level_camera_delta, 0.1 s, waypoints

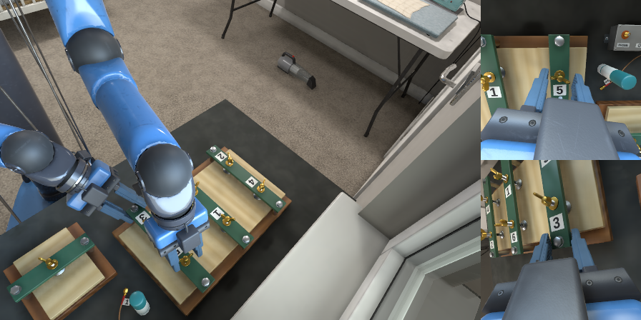R -147 609 293, 72 69 -10, -57 51 -64, 33. L -25 572 186, 14 97 -22, -79 -2 -61, 38. Base. Camera 1521, 11 80 59, 99 -14 0

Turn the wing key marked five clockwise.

R500500500499500501490 L500500500488420518462 B500500499
